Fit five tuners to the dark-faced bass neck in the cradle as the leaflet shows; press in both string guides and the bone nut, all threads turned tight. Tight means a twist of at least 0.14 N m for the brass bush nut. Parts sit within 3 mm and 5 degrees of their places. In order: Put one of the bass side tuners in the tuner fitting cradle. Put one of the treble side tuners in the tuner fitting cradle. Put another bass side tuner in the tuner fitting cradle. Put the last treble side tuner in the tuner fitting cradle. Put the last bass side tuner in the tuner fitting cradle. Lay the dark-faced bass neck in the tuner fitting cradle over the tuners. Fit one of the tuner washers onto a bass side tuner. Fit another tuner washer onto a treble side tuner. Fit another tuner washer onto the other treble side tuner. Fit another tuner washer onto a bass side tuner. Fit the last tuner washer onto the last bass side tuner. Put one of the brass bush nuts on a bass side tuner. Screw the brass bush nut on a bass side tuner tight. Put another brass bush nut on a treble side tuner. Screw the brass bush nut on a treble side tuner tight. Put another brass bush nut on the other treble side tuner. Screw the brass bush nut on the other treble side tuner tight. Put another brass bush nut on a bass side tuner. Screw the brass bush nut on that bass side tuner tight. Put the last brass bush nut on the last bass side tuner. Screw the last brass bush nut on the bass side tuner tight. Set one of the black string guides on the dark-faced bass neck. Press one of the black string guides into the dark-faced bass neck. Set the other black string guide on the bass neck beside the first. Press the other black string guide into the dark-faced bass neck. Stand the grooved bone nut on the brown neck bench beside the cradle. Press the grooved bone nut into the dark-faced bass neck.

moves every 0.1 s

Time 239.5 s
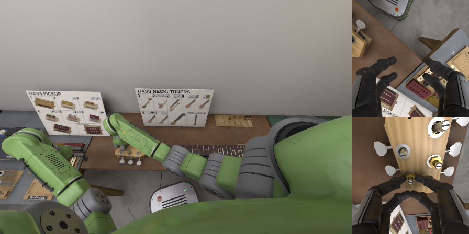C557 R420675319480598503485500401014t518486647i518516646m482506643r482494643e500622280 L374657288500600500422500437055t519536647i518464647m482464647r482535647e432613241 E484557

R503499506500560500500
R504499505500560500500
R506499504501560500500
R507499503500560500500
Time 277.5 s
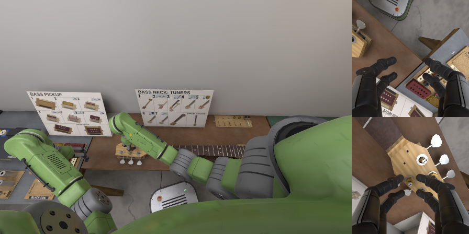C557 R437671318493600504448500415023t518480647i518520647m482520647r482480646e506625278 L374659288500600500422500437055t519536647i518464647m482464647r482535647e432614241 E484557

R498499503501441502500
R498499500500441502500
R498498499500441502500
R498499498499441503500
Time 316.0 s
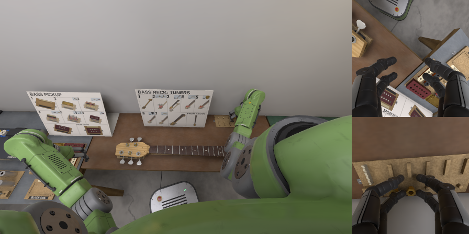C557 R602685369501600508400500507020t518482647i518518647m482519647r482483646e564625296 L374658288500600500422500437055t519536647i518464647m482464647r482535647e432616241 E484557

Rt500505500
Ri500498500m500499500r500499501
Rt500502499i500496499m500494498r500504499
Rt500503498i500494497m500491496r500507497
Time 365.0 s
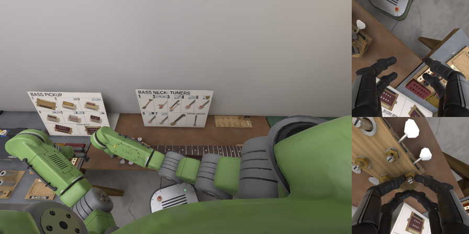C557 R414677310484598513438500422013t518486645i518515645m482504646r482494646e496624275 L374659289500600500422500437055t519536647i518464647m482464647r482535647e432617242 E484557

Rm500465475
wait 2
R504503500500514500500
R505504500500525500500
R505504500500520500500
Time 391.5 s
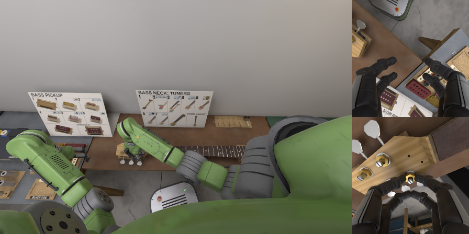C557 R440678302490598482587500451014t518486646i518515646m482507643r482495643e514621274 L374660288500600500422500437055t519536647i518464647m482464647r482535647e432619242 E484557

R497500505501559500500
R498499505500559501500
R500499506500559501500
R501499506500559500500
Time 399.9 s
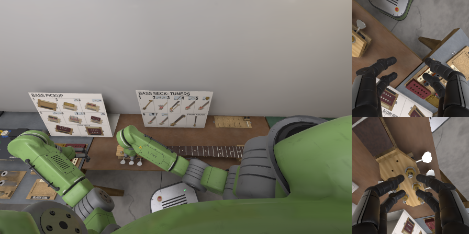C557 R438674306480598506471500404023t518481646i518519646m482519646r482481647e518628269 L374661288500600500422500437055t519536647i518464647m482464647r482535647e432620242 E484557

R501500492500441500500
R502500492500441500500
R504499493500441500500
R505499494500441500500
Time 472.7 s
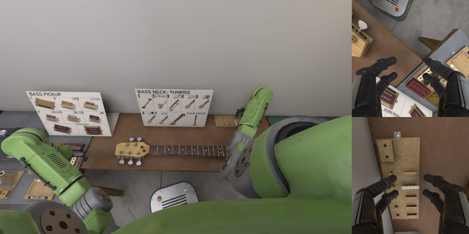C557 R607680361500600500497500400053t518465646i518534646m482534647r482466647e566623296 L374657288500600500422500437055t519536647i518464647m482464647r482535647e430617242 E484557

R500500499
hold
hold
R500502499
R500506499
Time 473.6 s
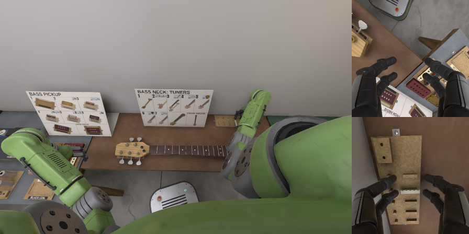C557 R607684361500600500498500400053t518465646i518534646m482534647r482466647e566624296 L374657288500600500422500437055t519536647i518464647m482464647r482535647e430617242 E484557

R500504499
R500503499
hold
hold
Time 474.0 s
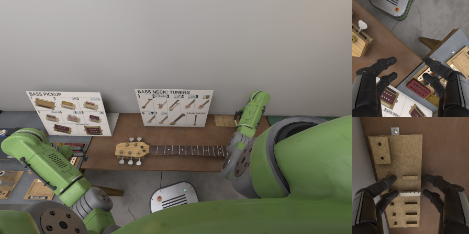C557 R607686361500600500498500400053t518466646i518534646m482534647r482466647e566624296 L374657288500600500422500437055t519536647i518464647m482464647r482535647e431617242 E484557

hold
Rt500505500i500495500m500495500r500506500
Rt500511500i500490500
Rt500506500i500490500m500495500
Rt500505500i500495500m500495500r500506500
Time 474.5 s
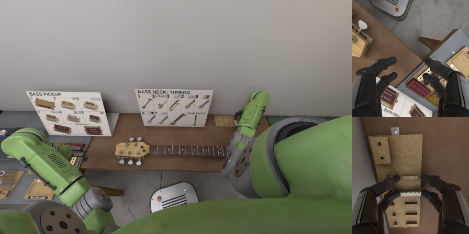C557 R607686361500600500498500400037t518474646i518527647m482530647r482470647e566624296 L374657288500600500422500437055t519536647i518464647m482464647r482535647e431617242 E484557

Rt500501500i500499500m500499500r500501500
Rt500504499i500496499m500494499r500506498
Rt500505499i500493498m500491498r500509497
Ri500493498
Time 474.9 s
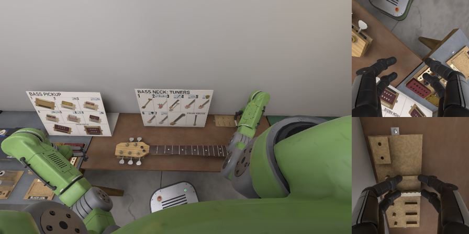C557 R607686361500600500498500400028t518478646i518522645m482529647r482472646e566624296 L374657288500600500422500437055t519536647i518464647m482464647r482535647e431617242 E484557

Rt500504499i500494499m500490498r500510498
Ri500496499
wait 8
R500501499
hold
Rt500501500
hold
hold
R500492499
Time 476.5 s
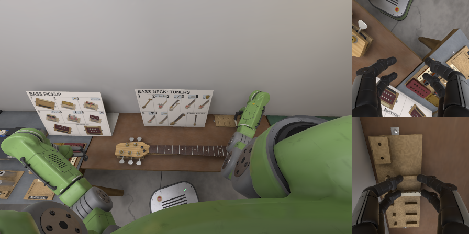C557 R607686361500600500498500400025t518479646i518520645m482529647r482473646e566624296 L374657288500600500422500437055t519536647i518464647m482464647r482535647e431617242 E484557

R499484498
R497482493501499500500t500502500
R493485486500498500500t500496501i500506502m500494500r500504500
R487494476500496500500m500493499r500505500
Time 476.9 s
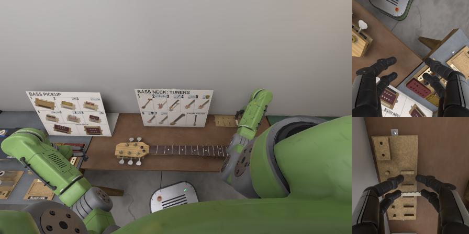C557 R606681359500600501499501400021t518480645i518518644m482529647r482473646e564625293 L374657288500600500422500437055t519536647i518464647m482464647r482535647e430617242 E484557

R489500481m500492499r500506500
Rm500491499
Rm500490498r500508498
R500500500m500490498r500509498
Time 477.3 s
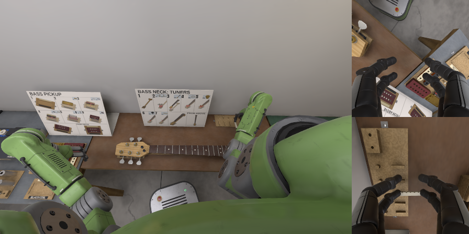C557 R603680354500600501502501400032t518476646i518524646m482528647r482471648e562627289 L374657288500600500422500437055t519536647i518464647m482464647r482535647e431617242 E484557

Rm500489498r500511498
Rr500511498
Rm500488497r500512497
R498497495m500487497r500513497
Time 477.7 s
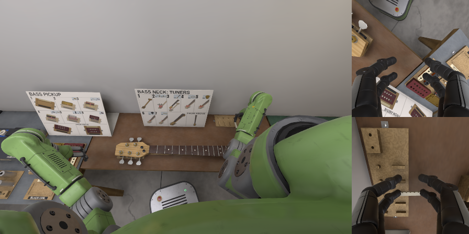C557 R603680354500600500502500400032t518476646i518524646m482528648r482471648e561627289 L374657288500600500422500437055t519536647i518464647m482464647r482535647e430617242 E484557

R493493487500498500500r500514497
R488492478500496500500m500486496r500515496
R483499470500494500500m500485496
R482507467499494500500r500516496
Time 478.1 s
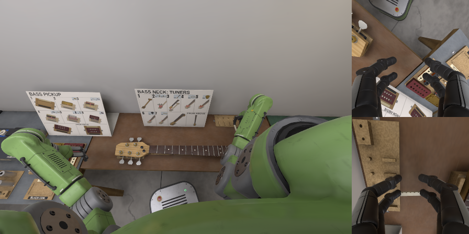C557 R598678346500600501507501400032t518476646i518524646m482528647r482472648e557629281 L374657288500600500422500437055t519536647i518464647m482464647r482535647e430617242 E484557

R485513473499495500500m500484495r500517495
R490513482m500483495r500518495
R495509491500499501500
Rm500482495r500519495
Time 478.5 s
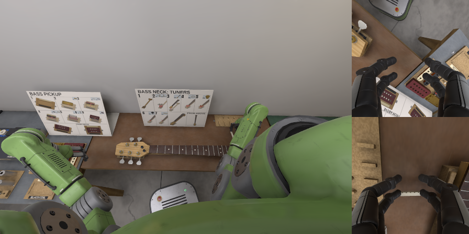C557 R594683338500600500512500401032t518476646i518524646m482528647r482472647e552632274 L374657289500600500422500437055t519536647i518464647m482464647r482535647e431617242 E484557

Rr500520494
Rm500481494
Rm500480494r500521494
Rr500522493
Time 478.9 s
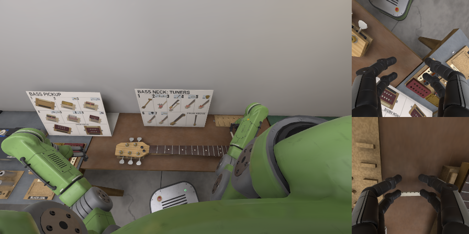C557 R594683338500600500512500401032t518476646i518524646m482527647r482472647e552632274 L374657288500600500422500437055t519536647i518464647m482464647r482535647e431617242 E484557

R500499499500500496500m500479493
R499498499501499490500r500523493
R497497499502499485500m500478492r500524492
R497497499502500481500m500477492
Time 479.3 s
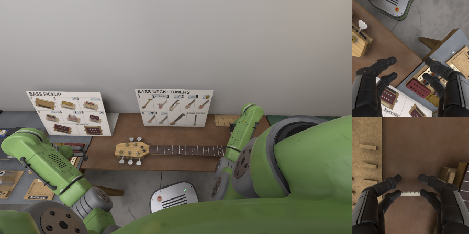C557 R594683338509600501512500401032t518476646i518524646m482527647r482472647e548633271 L374657288500600500422500437055t519536647i518464647m482464647r482535647e430617242 E484557

R497497499503500478500r500525492
R496498499503500476500m500476492r500526491
R495498498503500474500
R494498499504500472500m500475492r500527491
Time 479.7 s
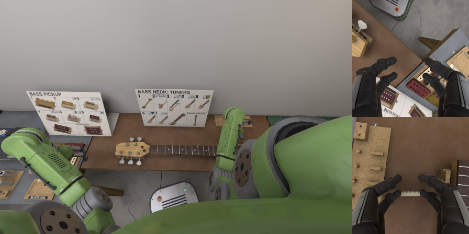C557 R593681338546589505512499401032t518476646i518524646m482527647r482472647e543636262 L374657288500600500422500437055t519536647i518464647m482464647r482535647e431617242 E484557

R494499499504500471500r500527490
R495500498503500471500m500474491r500528490
R495500498503500472500r500529490
R495501499503500473500m500473490
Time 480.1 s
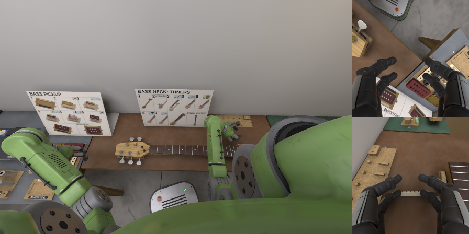C557 R592680338578562509512499401032t518476646i518524646m482527647r482472647e541638255 L374657289500600500422500437055t519536647i518464647m482464647r482535647e431617242 E484557

R495501499503499475500m500472490r500530489
R496501499503499477500
R497501498503500480500m500471490r500531489
R497501498502500483500r500531488
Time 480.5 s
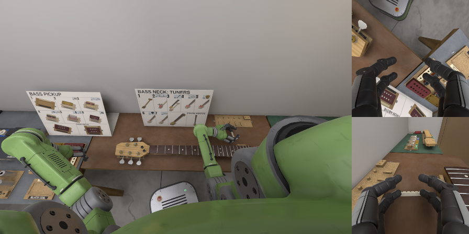C557 R590680338594532511512500401032t518476646i518524646m482527647r482473647e541639257 L374657288500600500422500437055t519536647i518464647m482464647r482535647e431617242 E484557

R498504499501500489500m500470489r500532488
R500508499
R501509499m500469489r500533487
R501509499
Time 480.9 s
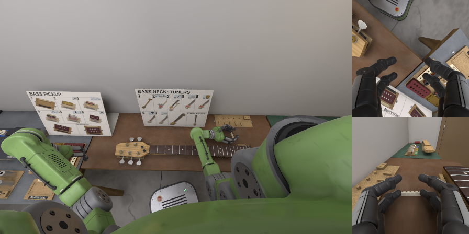C557 R590682338597522512512499401032t518476646i518524646m482527647r482473647e541640260 L374657288500600500422500437055t519536647i518464647m482464647r482535647e431617242 E484557

R501507499m500468488r500534487
R500505499m500467488r500534486
R500503499r500535486
Rt500499500i500502500m500468488r500534486
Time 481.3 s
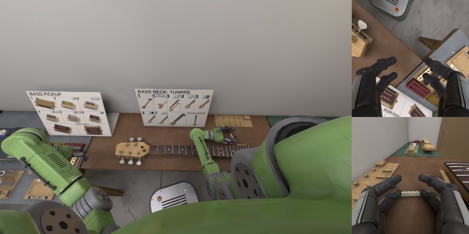C557 R589685338597523512512499401032t518476646i518524646m482528647r482473647e541640261 L374657288500600500422500437055t519536647i518464647m482464647r482535647e431617242 E484557

R501500499t500493500i500507500m500473489r500528488
Rt500487500i500513500m500479491r500522490
Rt500486500i500514500m500483493r500517492
Rt500491500m500485494r500515493
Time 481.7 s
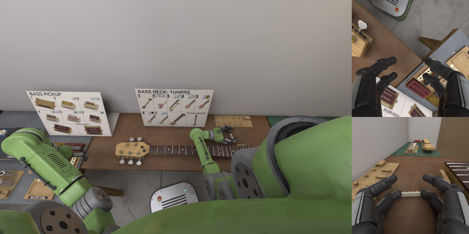C557 R590685338597523512512499401054t518464646i518535647m482529646r482473645e541640261 L374657288500600500422500437055t519536647i518464647m482464647r482535647e431617242 E484557

Ri500505500m500487495r500512495
Rm500489496r500510496
Rm500491497r500508498
Rm500493498r500506499
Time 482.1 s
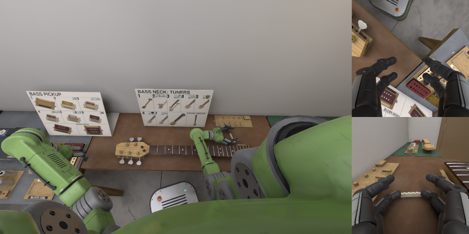C557 R590685338597523512512499401062t518461646i518539647m482529645r482472644e541640260 L374657288500600500422500437055t519536647i518464647m482464647r482535647e431617242 E484557

Rm500495499r500504500
Rm500497499r500502500
Rm500499500r500500501
Rm500501500r500499501
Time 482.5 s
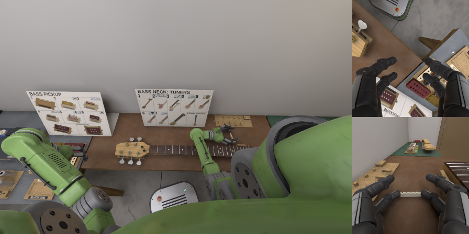C557 R590685338597523512512499401062t518461646i518539647m482529645r482471645e541640261 L374657288500600500422500437055t519536647i518464647m482464647r482535647e431617242 E484557

Rm500503501r500497501
Rm500504501r500496501
Rm500507502r500494501
Rm500507501r500493501
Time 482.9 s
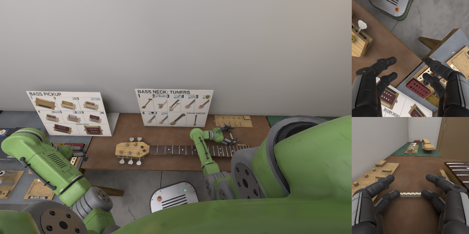C557 R590685338597523512512499401062t518461646i518539647m482533646r482467646e541640261 L374657288500600500422500437055t519536647i518464647m482464647r482535647e431617242 E484557

Rm500506501r500494500
Rr500495500
Rm500502500r500496500
Rr500497500
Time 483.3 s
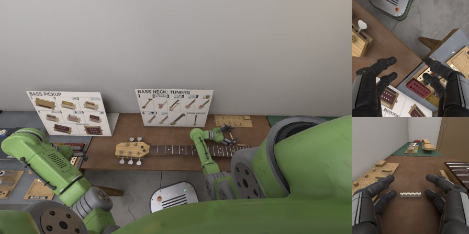C557 R590685338597523512512499401062t518461646i518539647m482539647r482460647e541640261 L374657288500600500422500437055t519536647i518464647m482464647r482535647e431617242 E484557

Rr500497500
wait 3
R500496499r500500499
R500491499r500501500
R501486499
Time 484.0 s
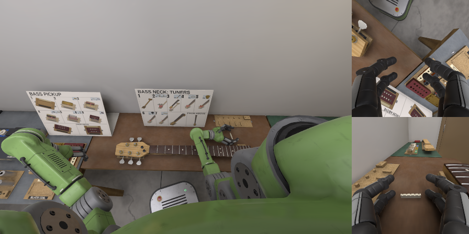C557 R589683338597523512512499401062t518461646i518539647m482539647r482459646e541640260 L374657288500600500422500437055t519536647i518464647m482464647r482535647e431617242 E484557

R501483499
R501486499r500501500
R500493499
hold
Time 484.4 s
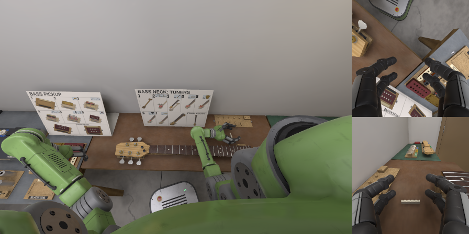C557 R590678338597523512512499401062t518461646i518539647m482539647r482460646e541640258 L374657288500600500422500437055t519536647i518464647m482464647r482535647e431617242 E484557

hold
hold
hold
hold
R502499499
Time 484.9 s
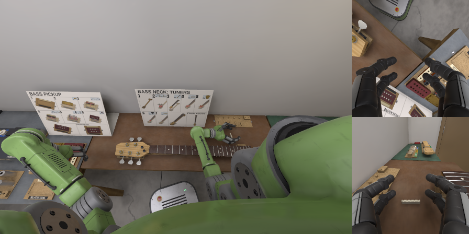C557 R589678338597523512512499401062t518461646i518539647m482539647r482460646e541640258 L374657288500600500422500437055t519536647i518464647m482464647r482535647e431617242 E484557

hold
hold
R500500500500500501500
R502500500500500507500
